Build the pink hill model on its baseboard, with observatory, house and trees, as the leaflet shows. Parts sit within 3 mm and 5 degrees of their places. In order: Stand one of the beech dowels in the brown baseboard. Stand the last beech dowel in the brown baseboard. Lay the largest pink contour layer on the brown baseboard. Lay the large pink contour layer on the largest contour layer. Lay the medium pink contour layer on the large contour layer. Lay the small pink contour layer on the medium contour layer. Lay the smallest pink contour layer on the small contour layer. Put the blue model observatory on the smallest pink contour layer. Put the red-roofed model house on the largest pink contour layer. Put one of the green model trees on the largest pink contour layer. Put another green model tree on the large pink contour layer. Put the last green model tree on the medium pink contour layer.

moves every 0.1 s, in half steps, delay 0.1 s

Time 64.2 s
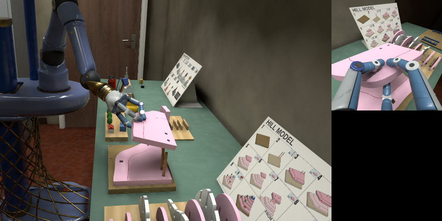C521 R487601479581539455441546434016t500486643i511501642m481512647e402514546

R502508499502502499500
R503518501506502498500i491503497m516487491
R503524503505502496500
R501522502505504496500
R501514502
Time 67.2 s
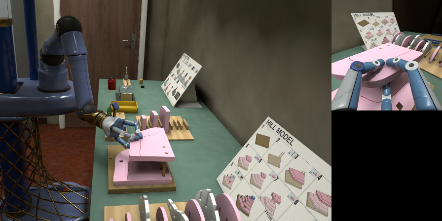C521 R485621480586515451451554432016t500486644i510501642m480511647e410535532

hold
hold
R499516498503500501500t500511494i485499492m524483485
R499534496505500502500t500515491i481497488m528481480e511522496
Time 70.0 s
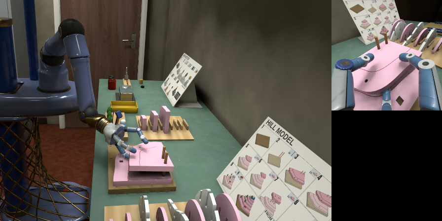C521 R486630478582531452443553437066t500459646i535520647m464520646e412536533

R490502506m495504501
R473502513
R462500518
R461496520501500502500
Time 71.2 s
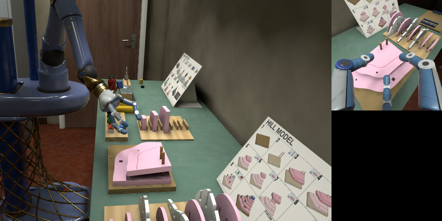C521 R477603485568558455428541444067t500459646i535520647m464521647e395506554

R504468499
hold
hold
hold
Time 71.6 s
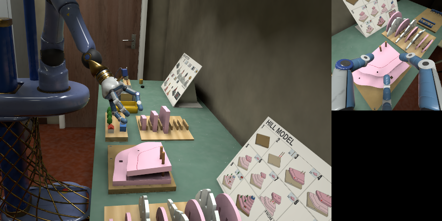C521 R477598484565562456426539445066t500459646i535520647m464521647e392505554

hold
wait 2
R522510489503500503500
R542522477504500505500
R559534464506500509500
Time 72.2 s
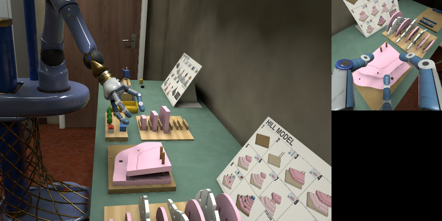C521 R481600482564564457425538446066t500459646i535520647m464521647e394508550

R568538460506500509500
R573538458506500509500
R575540457506500509500
R573540458506500509500
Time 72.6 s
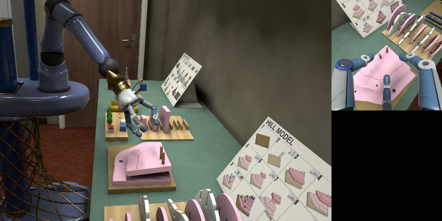C521 R496608473559570460423535448066t500459646i535520647m464521647e400523536

R570540459506500509500
R562542466505498507500
R552546473
R537542481
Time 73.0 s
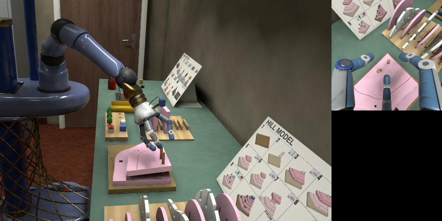C521 R509618466555575464421533448066t500459646i535520647m464521647e408542527

R528536489
R517522493
hold
R500500500
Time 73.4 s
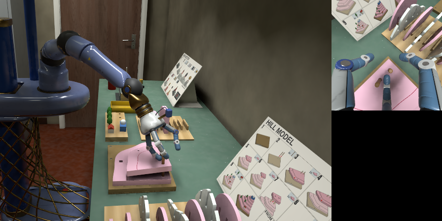C521 R513623464556575464421533448066t500459646i535520647m464521647e412548527

hold
hold
R498504501499502503500
R497508499
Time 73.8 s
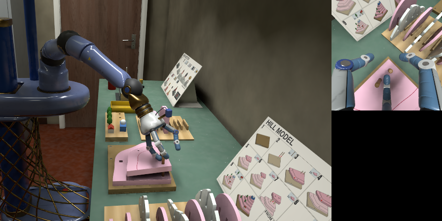C521 R512623464555575463421533448066t500459646i535520647m464521647e413548527

R498510501
R498512501
R500512500
R500512500
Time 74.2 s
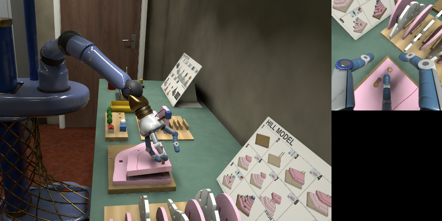C521 R512625464555575463421532449064t500459646i535520647m467519646e413548527

R500514500m497502500
R502498499m494503501
Rm493504502
Rm493504502
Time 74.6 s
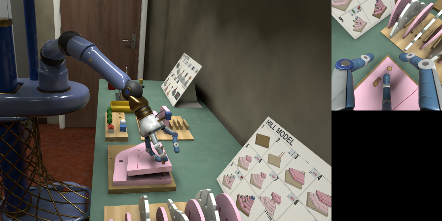C521 R512625464555575463420532449065t500459646i535520647m466519646e413548528

Rm494504501
hold
hold
R490484496m494503501
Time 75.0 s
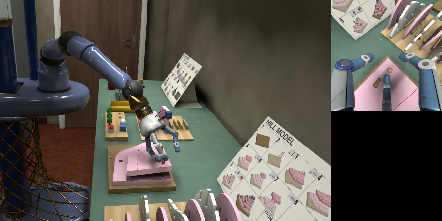C521 R512625464555575463421532449065t500459646i535520647m465520646e413548528

R482468492498496501500
R484464491490486502500m498501500
R493474494484474504500m503498500
R502484495483468507500
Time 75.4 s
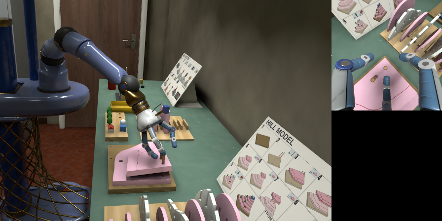C521 R510619463557574463425527439069t500459646i535520647m461523647e409545526

R504490494481468506500
R505492496481468506500
R506494500481468506500
R506496498481466506500
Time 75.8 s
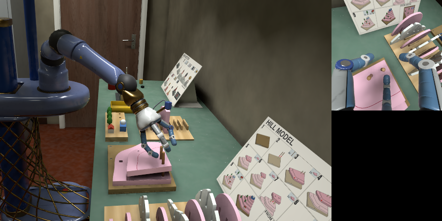C521 R511617462561572467441514421067t500459646i535520647m463521647e405548523

R507496497481466506500
R507498497481468506500
R508498499481468506500
R511502500481468506500
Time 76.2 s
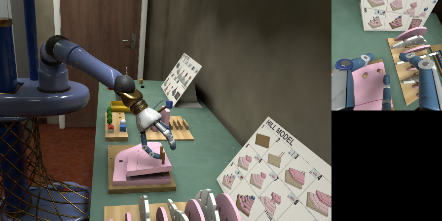C521 R513616462565571472462499408067t500459646i535520647m463521647e403554520

R511506500481468506500
R514514503484476504500
R516522507490484502500
R517530510e510532498
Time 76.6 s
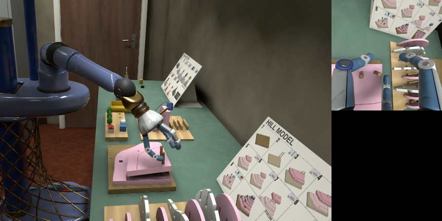C521 R515619463567570477479488403067t500459646i535520647m463521647e405560519

R515532511498498501500
R510522509
hold
hold
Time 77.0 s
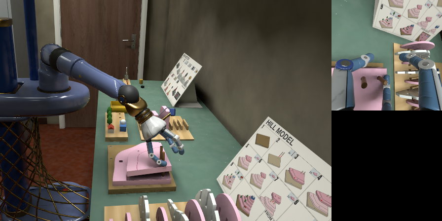C521 R518624464567570477480487403067t500459646i535520647m463521647e407563519

hold
hold
R500500500
R502504499
R502508499
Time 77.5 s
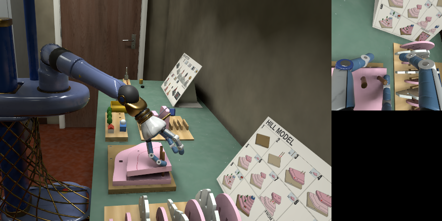C521 R518624464567570477480487403067t500459646i535520647m464521647e407564519

R502510499
R501510497
R501510497
R504510499
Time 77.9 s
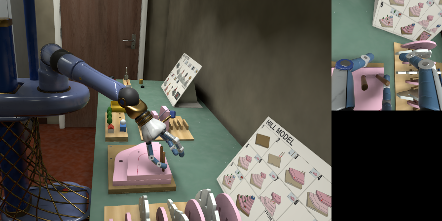C521 R518626464567570477480487403067t500459646i535520647m464521647e408565520

R504510499
R502510499
R502510499
R502510499
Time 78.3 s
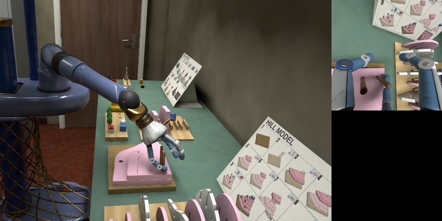C521 R519628463567570477480487403067t500459646i535520647m464521647e409567520

R502512499
R502512499
R502510499
R502510499
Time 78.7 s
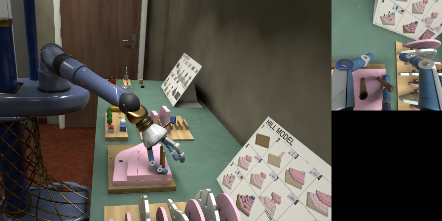C521 R519631463567570477480487403067t500459646i535520647m464521647e409569520

R500510500
R500510500
Rm498500500
R500500500m496500500
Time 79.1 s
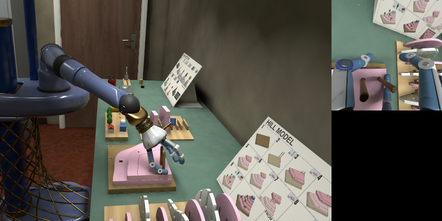C521 R519632463567570477480487403064t500459646i535520647m468521646e410570520

Rm495500500
Rm494500500
Rm495500501
Rm494500501
hold
Rm494500501
R502486499
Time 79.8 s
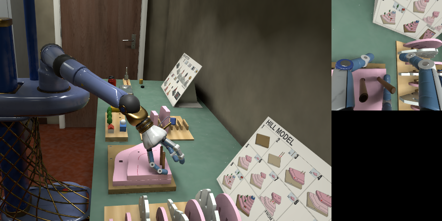C521 R519632463567570477480487403065t500459646i535520647m466521646e410570520

R501462497m493500501
R499438498m497500500
R497428497m502500500
R486426502505508496500m504500500
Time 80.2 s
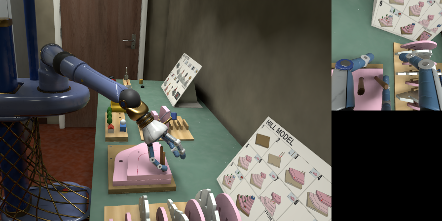C521 R519623463567570477480487403068t500459646i535520647m460520647e409564521

R469430508511518491500
R453442517516524487500
R446454522518528486500
R442466528521530487500e445412513
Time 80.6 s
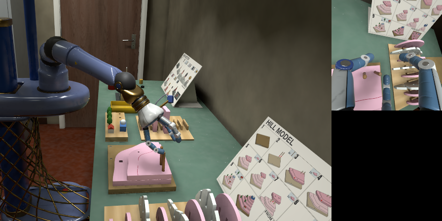C521 R512609465569567473466497406067t500459646i535520647m464521647e398546520

R440474533521530487500e455410527
R437478536521530487500e465406542
R436482539519530488500e479408554
R435484541519530488500e485412564
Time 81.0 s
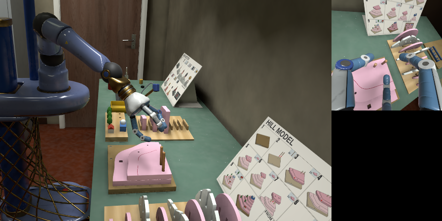C521 R499604471569564467447514417066t500459646i535520647m464520647e390526529

R435484541521530487500
R437482541521530487500
R436482539519530488500
R446486532515524490500
